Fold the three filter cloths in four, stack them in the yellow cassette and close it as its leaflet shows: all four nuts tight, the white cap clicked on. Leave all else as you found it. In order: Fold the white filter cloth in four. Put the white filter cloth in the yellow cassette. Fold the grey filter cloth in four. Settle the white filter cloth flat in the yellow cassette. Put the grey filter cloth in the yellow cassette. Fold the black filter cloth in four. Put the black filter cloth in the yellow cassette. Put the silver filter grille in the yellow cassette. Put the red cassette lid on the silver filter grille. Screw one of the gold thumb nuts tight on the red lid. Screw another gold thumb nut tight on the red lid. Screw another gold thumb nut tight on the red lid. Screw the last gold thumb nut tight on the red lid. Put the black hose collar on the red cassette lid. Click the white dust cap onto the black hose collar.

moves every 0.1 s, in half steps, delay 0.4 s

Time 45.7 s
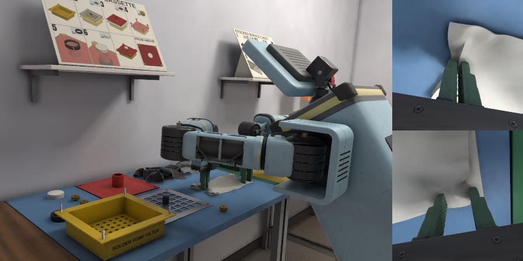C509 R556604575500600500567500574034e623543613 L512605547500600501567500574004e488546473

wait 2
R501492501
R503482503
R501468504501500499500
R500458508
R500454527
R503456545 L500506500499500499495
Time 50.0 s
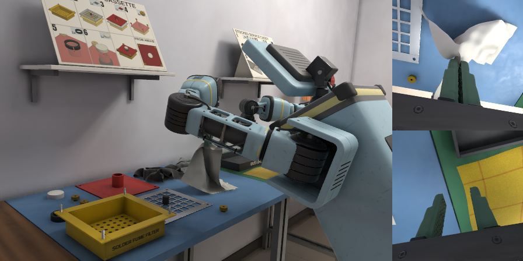C509 R559582605500600500567499574035e635534615 L514559545500600500567500574002e492523473

L497462494e507482499
L499472496e506488500
L499482499e504490499
L499490499
hold
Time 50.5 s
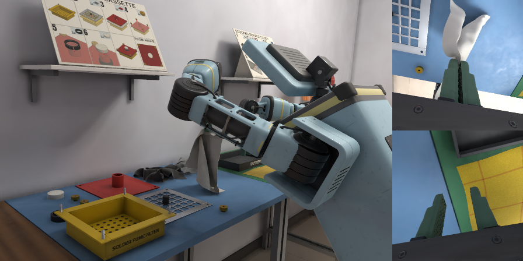C509 R559582605500600500567499574035e635534615 L513546543500600500567500574002e495514471

hold
hold
hold
hold
hold
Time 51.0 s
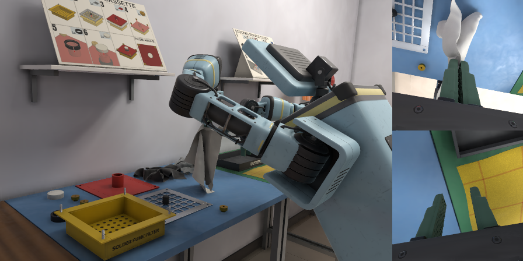C509 R559582605500600500567499574035e635534615 L513544543500600500567500574002e495513471

hold
hold
hold
hold
hold
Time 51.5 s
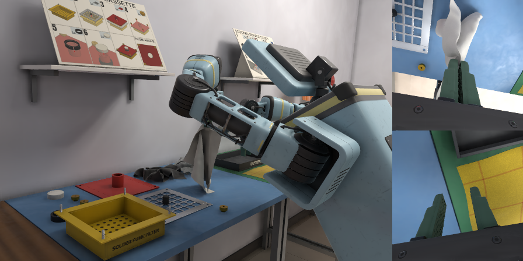C509 R559582605500600500567499574035e635534615 L513544543500600500567500574002e495513471

hold
hold
hold
hold
hold
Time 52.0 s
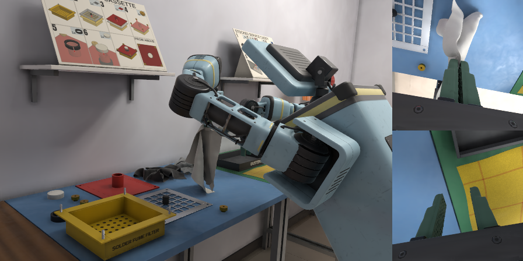C509 R559582605500600500567499574035e635534615 L513544543500600500567500574002e495513471

hold
hold
hold
hold
hold
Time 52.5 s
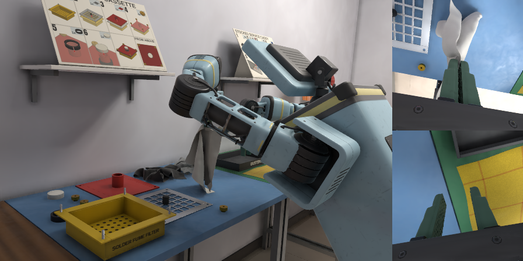C509 R559582605500600500567499574035e635534615 L513544543500600500567500574002e495513471

hold
hold
hold
hold
hold
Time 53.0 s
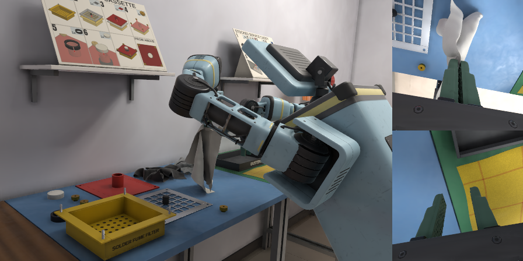C509 R559582605500600500567499574035e635534615 L513544543500600500567500574002e495513471

hold
hold
hold
hold
hold
hold
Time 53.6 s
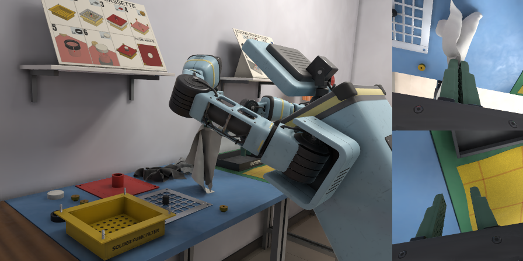C509 R559582605500600500567499574035e635534615 L513544543500600500567500574002e495513471

L504496504
L509492510
L515488516
L519484521
L524480527
L528476531
L529478533
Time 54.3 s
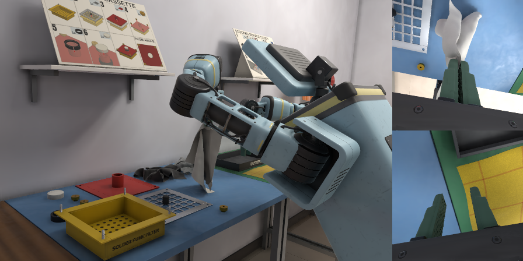C509 R559582605500600500567499574035e635534615 L514543544500600500567500574002e497512473

L528480534501500499500
L529486535
L529490535
L532496536
L532498536e532492533
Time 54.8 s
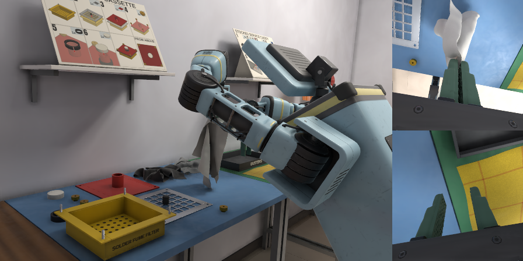C509 R559582605500600500567499574035e635534615 L521537552500600500567500574002e503509482

L532502536e532492530
L532506536
L534508537
L534508537
L534506537
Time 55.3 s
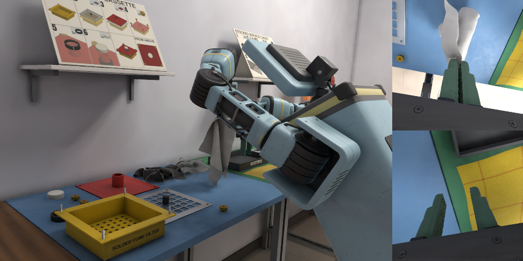C509 R559582605500600500567499574035e635534615 L529536561501600500567500574002e512507491

L532508536
L529512533
L524514530
L519520524
L515526516
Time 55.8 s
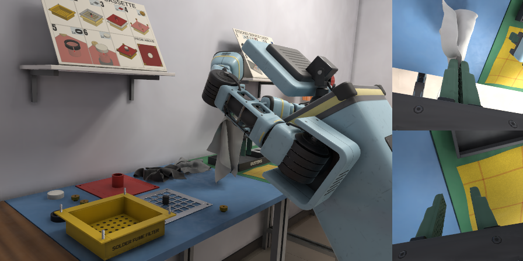C509 R559582605500600500567499574035e635534615 L538537571501600500567500574002e521508501

L509532510
L504536504e490512501
L497542497e479510492
L493546490
L489546488
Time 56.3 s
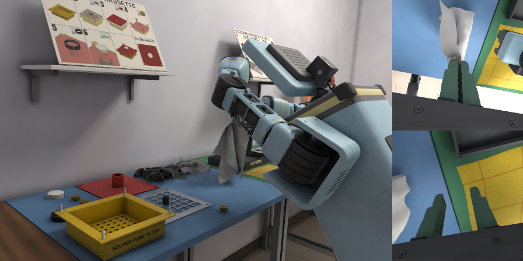C509 R559582605500600500567499574035e635534615 L544543577501600500567499574002e525512505

L488544487
L487544485
L485544484
L483544481
L481540479
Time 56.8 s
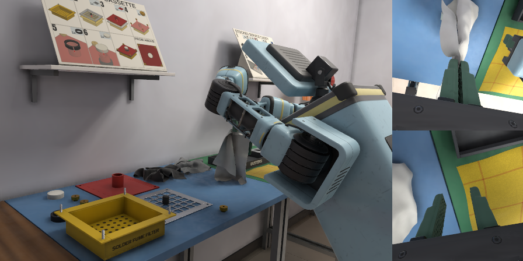C509 R559582605500600500567499574035e635534615 L543554576501600501567499574002e518516503

L480540478
L479540476
L479538476e473514479
L479538476e476510479
L481540476
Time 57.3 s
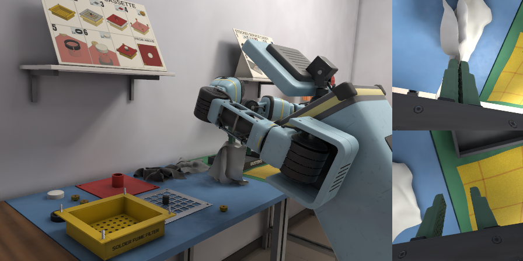C509 R559582605500600500567500574035e635534615 L538566571501600501567499574002e510522498

L480540475
L479538476
L477538475
L479538476
L477536475
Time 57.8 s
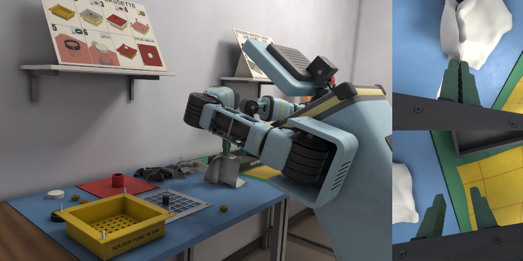C509 R559582605500600500567500574035e635534615 L533577565501600501567499574002e502526492

L477536475499500501500
L479536473
L477536475
L476536473e482510471
L476536473e483514472
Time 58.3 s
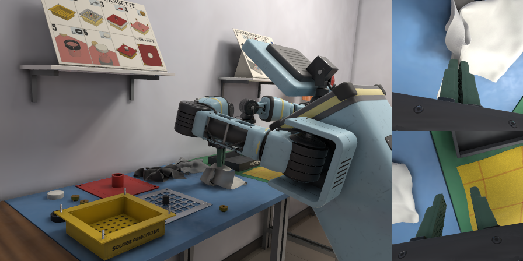C509 R559582605500600500567500574035e635534615 L527587558501600501567499574002e496532485

L477532475e484514474
L480530478
L483526481
L487520485
L491512490
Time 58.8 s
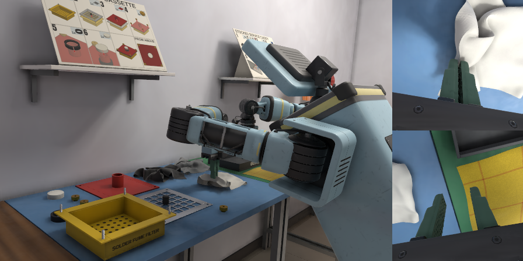C509 R559582605500600500567500574035e635534615 L520596551500600500567500574002e492536478

L496506496
hold
hold
hold
hold
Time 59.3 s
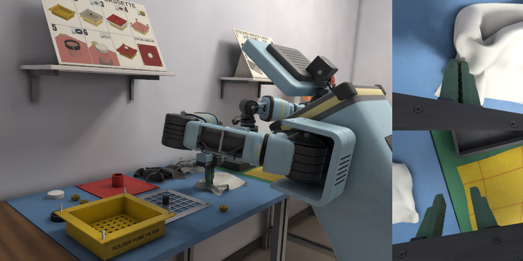C509 R559582605500600500567499574035e635534615 L517602547500600500567500574002e490538474

L500500500500500500532
hold
hold
hold
hold
hold
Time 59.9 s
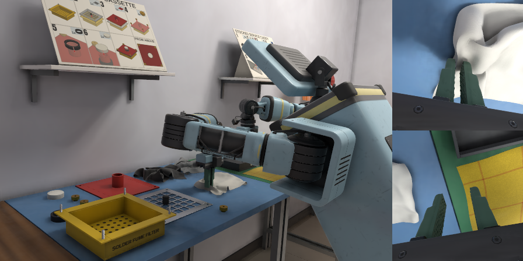C509 R559582605500600500567499574035e635534615 L516602547500600500567500574023e490538474

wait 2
R499502493 L501498499
R498504483 L501494499
R496506474 L500490500
R496506469 L499488499
R495508462500502500500 L499484499
R492510453 L499480499
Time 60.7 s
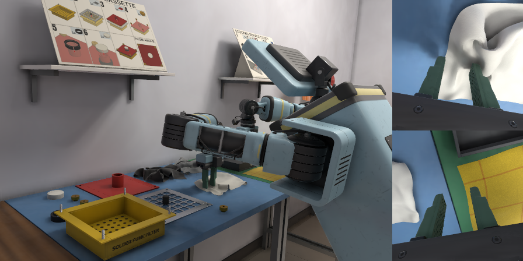C509 R559583604500600500567499574035e634534615 L517601547500600500567500574034e490538474

R493510450 L500480500
R493510450 L501480499
R491510451 L503482494
R491512451 L503486492
R490514453 L508490488
